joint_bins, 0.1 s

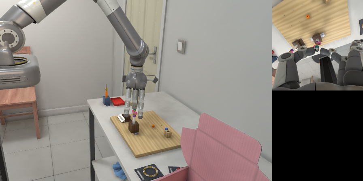R joints -11 45 -31 106 25 44 64, 573 -127 161, 0 0 -100, -47 -88 0, 14, tips 0 -20 158, 30 114 166, 0 17 160, -30 124 157. Torso joints 853. Base. Camera 148 -997 602, 41 84 -35, 90 -42 5

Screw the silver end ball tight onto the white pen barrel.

136 125 138 128 118 124 98 23 128 128 128 128 128 128 128 128 128 128 128 128 128 128 128 128
